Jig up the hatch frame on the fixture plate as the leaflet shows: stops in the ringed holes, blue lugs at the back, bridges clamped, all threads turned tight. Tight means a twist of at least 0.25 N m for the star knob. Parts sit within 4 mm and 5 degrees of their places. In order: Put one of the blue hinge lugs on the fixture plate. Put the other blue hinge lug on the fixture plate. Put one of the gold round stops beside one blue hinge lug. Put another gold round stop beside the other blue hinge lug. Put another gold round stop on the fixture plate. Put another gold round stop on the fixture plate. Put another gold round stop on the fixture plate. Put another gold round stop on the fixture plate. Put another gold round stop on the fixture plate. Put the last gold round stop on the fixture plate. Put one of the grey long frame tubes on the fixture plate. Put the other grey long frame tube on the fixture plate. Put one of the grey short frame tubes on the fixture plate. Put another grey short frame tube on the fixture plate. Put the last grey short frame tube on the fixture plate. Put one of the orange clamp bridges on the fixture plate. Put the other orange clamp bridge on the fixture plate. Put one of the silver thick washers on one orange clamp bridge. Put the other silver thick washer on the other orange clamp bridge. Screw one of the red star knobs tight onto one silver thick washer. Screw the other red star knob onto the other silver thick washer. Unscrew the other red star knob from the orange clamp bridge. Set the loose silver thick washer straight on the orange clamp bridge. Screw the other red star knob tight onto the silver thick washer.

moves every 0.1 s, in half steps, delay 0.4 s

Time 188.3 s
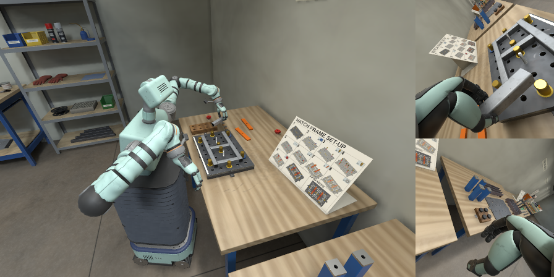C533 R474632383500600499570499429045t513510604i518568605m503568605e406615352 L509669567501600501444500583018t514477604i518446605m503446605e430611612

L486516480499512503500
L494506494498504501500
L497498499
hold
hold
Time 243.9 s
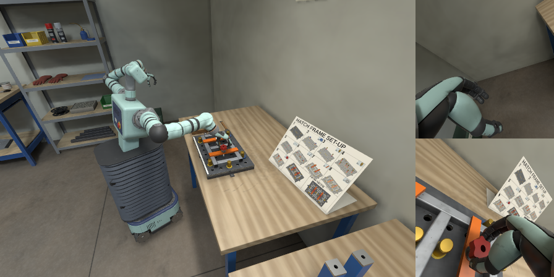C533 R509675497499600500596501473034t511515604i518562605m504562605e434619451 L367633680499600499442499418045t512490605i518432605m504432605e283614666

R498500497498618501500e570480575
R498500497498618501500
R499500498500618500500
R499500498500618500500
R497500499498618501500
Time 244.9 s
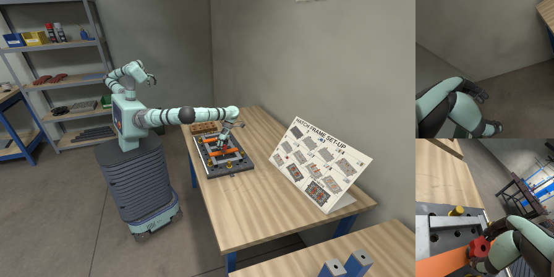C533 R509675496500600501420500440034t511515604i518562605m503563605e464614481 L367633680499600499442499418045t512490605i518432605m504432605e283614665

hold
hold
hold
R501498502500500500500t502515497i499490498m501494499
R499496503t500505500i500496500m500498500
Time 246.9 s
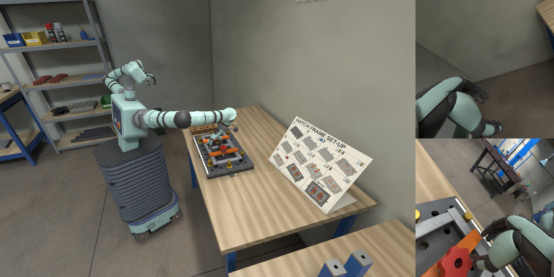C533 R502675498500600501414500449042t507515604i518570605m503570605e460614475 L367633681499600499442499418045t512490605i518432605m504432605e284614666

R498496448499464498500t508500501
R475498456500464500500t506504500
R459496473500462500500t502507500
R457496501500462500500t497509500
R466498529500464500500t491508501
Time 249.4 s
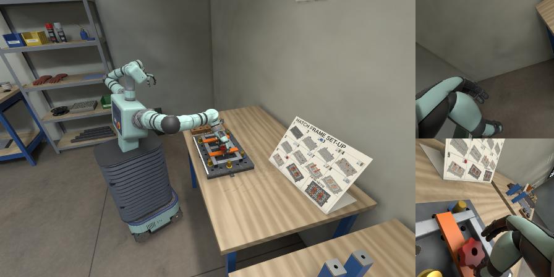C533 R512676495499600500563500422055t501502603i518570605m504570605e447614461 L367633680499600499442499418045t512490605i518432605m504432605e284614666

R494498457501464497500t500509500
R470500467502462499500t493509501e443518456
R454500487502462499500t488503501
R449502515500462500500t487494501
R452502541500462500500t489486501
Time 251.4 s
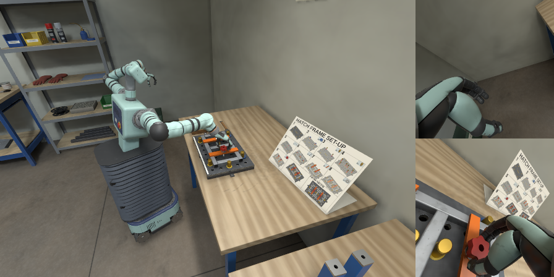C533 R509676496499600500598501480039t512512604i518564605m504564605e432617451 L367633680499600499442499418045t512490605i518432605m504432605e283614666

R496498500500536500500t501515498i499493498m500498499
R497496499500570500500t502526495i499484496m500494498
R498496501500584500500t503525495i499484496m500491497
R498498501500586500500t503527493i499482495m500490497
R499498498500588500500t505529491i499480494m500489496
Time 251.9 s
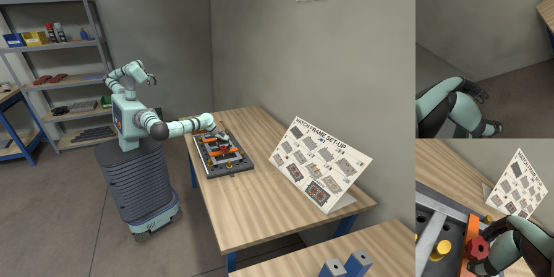C533 R509676496499600500595501468037t512512604i518562605m504561605e435616452 L367633680499600499442499418045t512490605i518432605m504432605e283614665

R499496498498588501500t506531491
R497496499498588501500t507531491
R497498499498588501500t509531491e550492557
R497498499500588500500
R497496499500588500500t514530491i497481494m501489496
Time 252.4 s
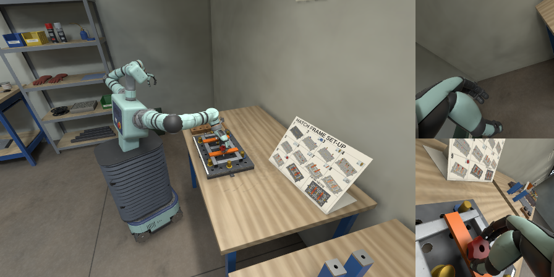C533 R509676496499600502541502409033t508514604i519560605m503560605e450613464 L367633680499600499442499418045t512490605i518432605m504432605e283614665

R498496501498588501500
R498496501498582501500t520530491
R499496503500552500500
Rt523529491i496481493m499487496
Rt524529491i496480493
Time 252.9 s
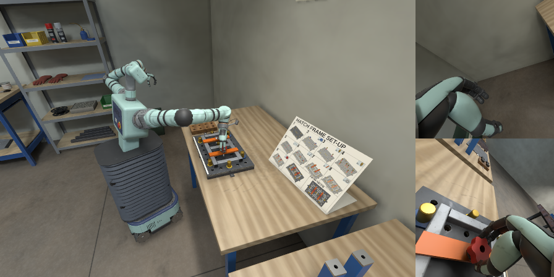C533 R509676496500600501461501408031t501516603i520559605m504561605e460613476 L367633680499600499442499418045t512490605i518432605m504432605e283615665

Rt525529491
Rt516524494i497484495m500490497
Rt507508500i498494499m501497499
Rt500499500i499500500m501501500
R500496500t500498500i500501500m501501500
Rt501498500i500501500m500501500
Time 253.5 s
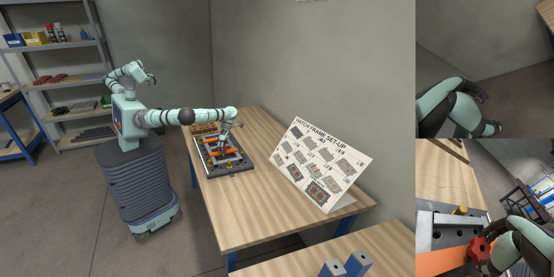C533 R509676496500600500443500418030t501517603i520560605m502561605e462613478 L367633680499600499442499418045t512490605i518432605m504432605e283614666

Rt501497500i500501500m500501500
Rt503493500i499505500m500505500
Rt507491501i499509500m500509500
R497496499t509494502i498510500m500509500
R499484498t508497502i498504500m500503500
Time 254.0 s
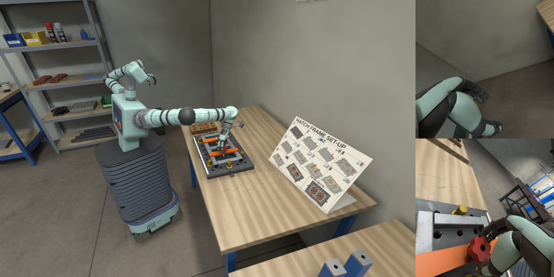C533 R509676496500600501442501419036t500515602i521563605m503565605e462613478 L367633680499600499442499418045t512490605i518432605m504432605e283614665

R499468498t506499501i498501500
R497444499m500499500
R496428505
R493434525500490500500t501499500e495464516
R491452549500478500500e501464527
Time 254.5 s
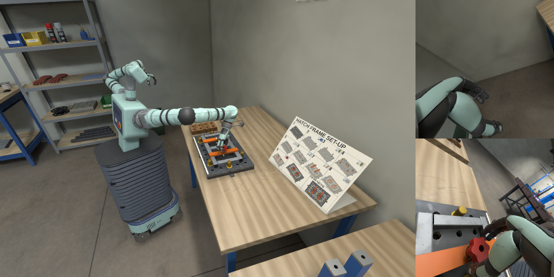C533 R509673496500600501442501419052t510507604i518572606m503572605e462612478 L367633680499600499442499418045t512490605i518432605m504432605e283615665

R485478580500466500500e513480536
R482500607498456501500t501500500
R480514619500450500500
R478516623502448499500
R477518621500446500500
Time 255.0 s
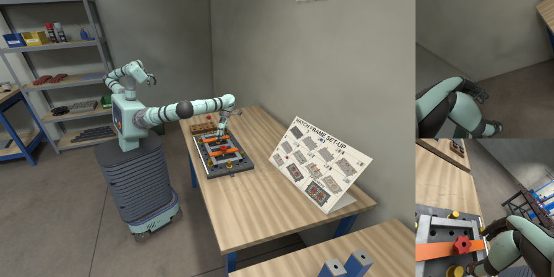C533 R507660507501600501455501411053t512506604i518572606m503572605e461604482 L367633680499600499442499418045t512490605i518432605m504432605e283614665

R478518623501446502500
R479518625503448501500
R478518623503448501500
R478518623503446501500
R478520623503446501500
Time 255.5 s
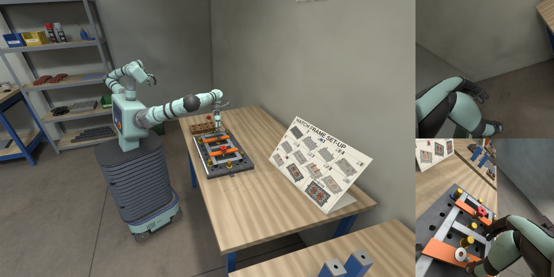C533 R502665541500600500503500400053t513507605i518572606m503572605e468604501 L367633680499600499442499418045t512490605i518432605m504432605e283615665

R479518625503446501500
R480518624502446499500e496524587
R478518623503446498500e494528586
R478520623504446500500e488528580
R479518622503446501500e483532583
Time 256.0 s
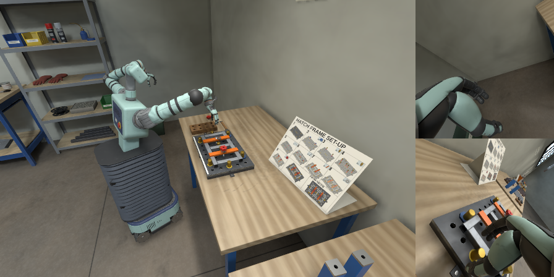C533 R496671579499600499556500417053t513507605i518572606m503572605e471606525 L367633680499600499442499418045t512490605i518432605m504432605e283615665

R479518622503446501500
R479520622503446498500
R481520621503448498500
R484522606504454500500
R485522584504462500500
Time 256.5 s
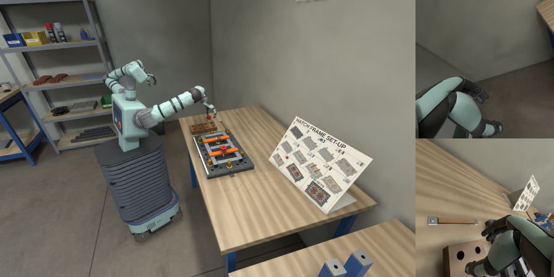C533 R490676609499600499587501450053t513507605i518572606m503572605e466613549 L367633681499600499442499418045t512490605i518432605m504432605e283615665

R490520552503474498500
R497516523503488498500
R498506505503496501500
hold
R501498497
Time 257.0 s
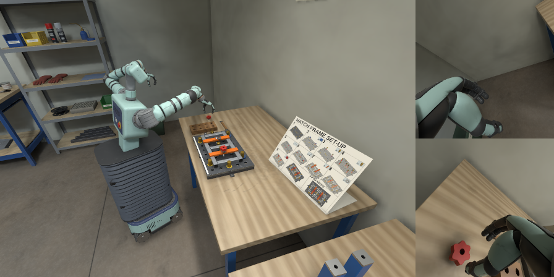C533 R486683635499600499599501486053t513507605i518572606m503572605e458622565 L367633681499600499442499418045t512490605i518432605m504432605e283615665

hold
hold
R500506496501498497500
R501516493501496497500
R501530493500496500500
R501538493500496500500t500503500i500498500m501497500
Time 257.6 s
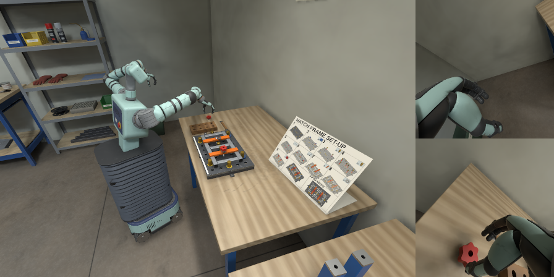C533 R486684637499600500599501488053t513507605i518572606m503572605e458623565 L367633681499600499442499418045t512490605i518432605m504432605e283615665

R500532496t500505500i500496500m501495500
R499522498
Rt500505500i500496500m500495500
R500500496t500504500i500495500m500495500
R500498496t500504500i500495500m500495500
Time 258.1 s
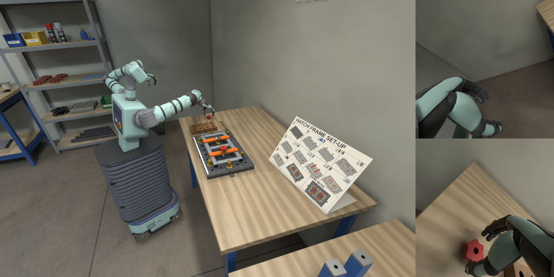C533 R486692636500600500600500491050t513508605i518571606m503571605e459628565 L367633681499600499442499418045t512490605i518432605m504432605e283615665

Rt500504500i500495500m500495500
Rt500499500i500494500m499500500
Rt500504499i500497499m500499499
Rt500512498i500494499m500497499
Rt501519497i500491498m500494499
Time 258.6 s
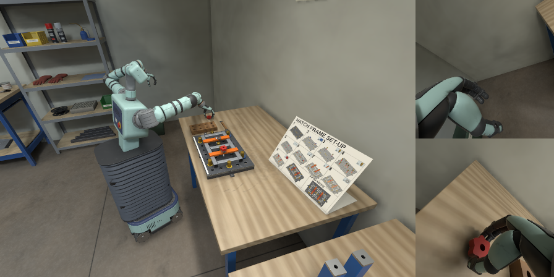C533 R486694636500600500600500491038t513513605i518564606m504563605e459629565 L367633680499600499442499418045t512490605i518432605m504432605e283615665

R500496496t501514498i499493499m500496499
Rt501514498i499491498m500494499
Rt501513498
hold
hold
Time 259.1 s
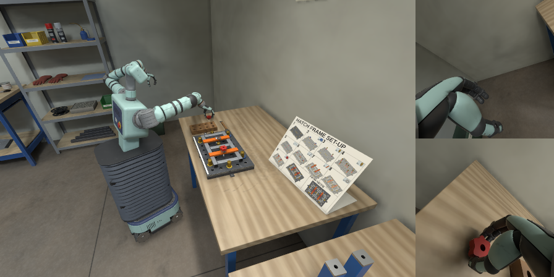C533 R486694636500600500600500492035t513515604i518563605m503563605e459629565 L367633681499600499442499418045t512490605i518432605m504432605e283615665

R498484497
R500470496
R500452488
R502440476e514470476
R505448449t501515497e528468452
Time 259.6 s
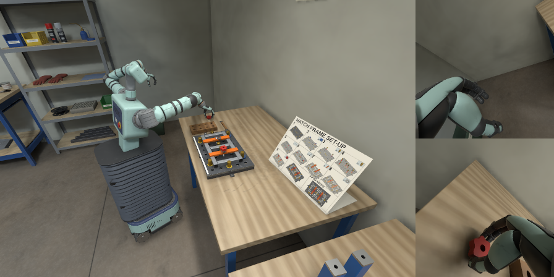C533 R486693636500600500600500492035t513515605i518562605m503562605e459628565 L367633681499600499442499418045t512490605i518432605m504432605e283615665

R510462423t501517496i500490498m500494498
R512474404500500500500t502519496i500488498m500493498
R512482395t502520496
R511484390
R511484390i499488497m501493498
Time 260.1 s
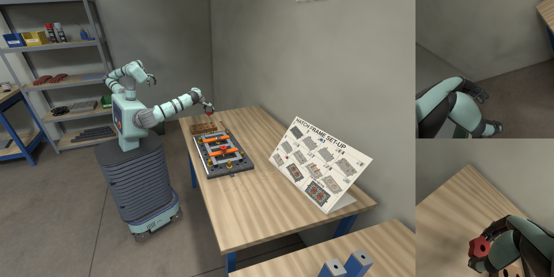C533 R488681626501600500600499492035t513515604i518562605m503562605e465619554 L367633681499600499442499418045t512490605i518432605m504432605e283615665

R511484390
R512484392
R514484391
R513484389
R511484390
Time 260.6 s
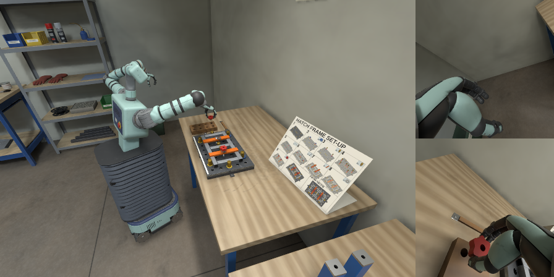C533 R491677597501600501600499492034t513515605i518562605m503562605e472611526 L367633681499600499442499418045t512490605i518432605m504432605e283615665

R512484392
R511484390
R511484390
R512484392
R512486395
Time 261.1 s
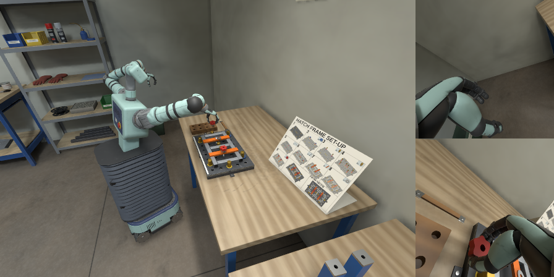C533 R495673567501600501600499492034t513515605i518562605m503562605e469608496 L367633680499600499442499418045t512490605i518432605m504432605e283615665

R511492409
R507500427
R504506454
R502508478
hold
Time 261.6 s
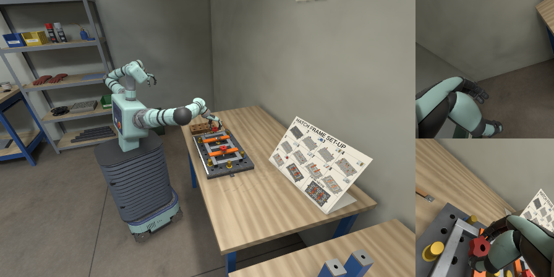C533 R498670539501600501600499492034t513515605i518562605m503562605e455611469 L367633680499600499442499418045t512490605i518432605m504432605e283614665

hold
R497496499
hold
hold
hold
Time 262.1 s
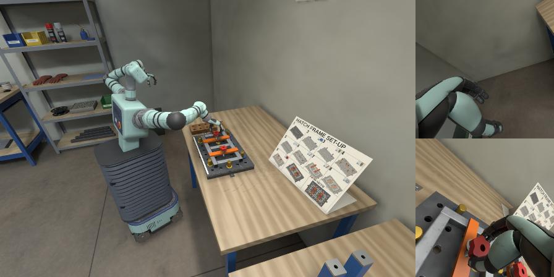C533 R499672533500600500600500492034t513515605i518562605m503562605e451612465 L367633680499600499442499418045t512490605i518432605m504432605e283614665

hold
R498498501
hold
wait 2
R499502498t501520495m500492498
R499510498t501521495i500487497
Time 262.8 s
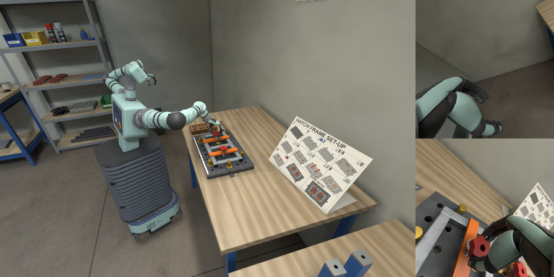C533 R499672533500600500600500492034t513515605i518562605m503562605e451612465 L367633680499600499442499418045t512490605i518432605m504432605e283614665

R499510498
R499506498500502500500
R499502498
R499502498500502500500
R499500498500504500500
R499500498500512500500
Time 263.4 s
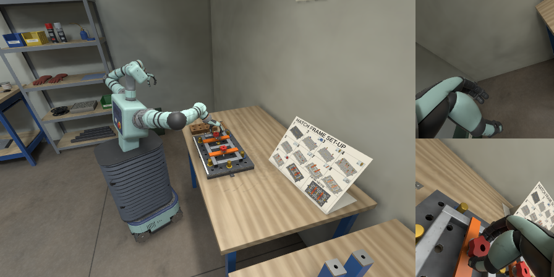C533 R499674533500600500600500492034t513515605i518562605m503562605e451612465 L367633680499600499442499418045t512490605i518432605m504432605e283614665

R499500498500552500500
R499500498501594502500
R499500498500614500500
R499500498498618501500e553490590
R499500498498618501500
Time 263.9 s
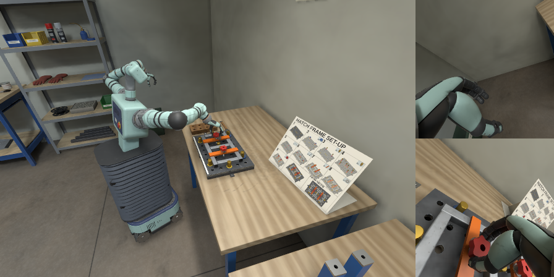C533 R499675533500600500598500481034t513515605i519562605m503562605e455612469 L367633680499600499442499418045t512490605i518432605m504432605e283614665

R498500497497618499500
R498500497499618498500
R499500498500618500500
R497500499500618500500
R497500499500618500500
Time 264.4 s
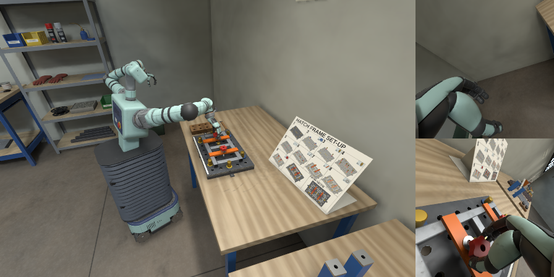C533 R499675533500600501530501405034t512515605i519562605m503562605e467611490 L367633680499600499442499418045t512490605i518432605m504432605e283614665

R497500499500616500500
R497500499500616500500t504520495i498487497
R499500498500618500500
R500500500501610502500
R500500500501568502500
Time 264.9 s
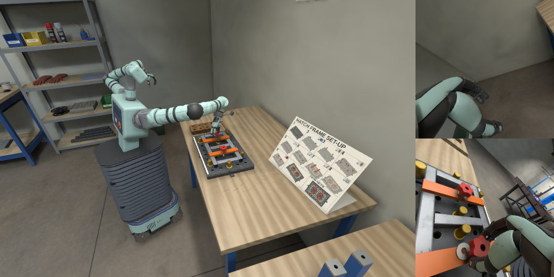C533 R499675532501600500428501431034t512515604i519562605m503562605e471618494 L367633680499600499442499418045t512490605i518432605m504432605e283614665

R499498498502524499500
R500498500502506499500
hold
Rt500520495m501491497
Rt500515497i499490498m501494498
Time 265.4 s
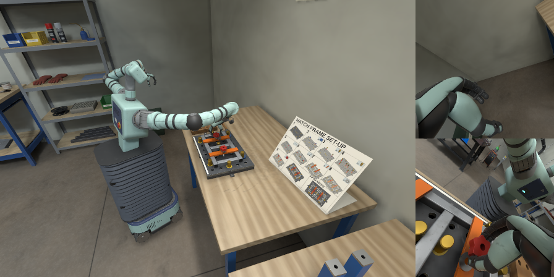C533 R499675532500600500400500509034t514516604i518563605m503562605e469626486 L367633680499600499442499418045t512490605i518432605m504432605e283614665

Rt500505499i500496499m500498499
R498496501499498498500t500499500i500501500m500501500
R488494502t500499500i500501500
R477496499502498499500t500498500i500501500m500502500
R473496481502486499500t499500500i500503500m500503500
R469496462500472500500t499500500i500506500m500506500
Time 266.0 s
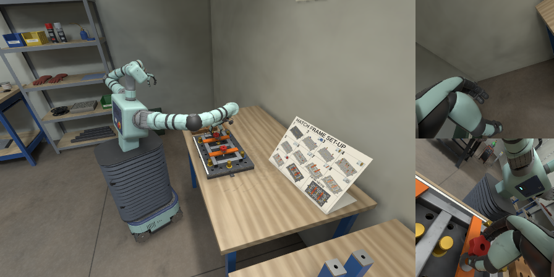C533 R499675532500600500400500510035t515515604i518564605m503563605e469626486 L367633680499600499442499418045t512490605i518432605m504432605e283614665

R458496466499464503500t500502500i500506500m500506500
R451496482499462503500t499504500
R456498507500464500500t496506500
R468498529500464500500t493507500
R493498541500462500500t490504500
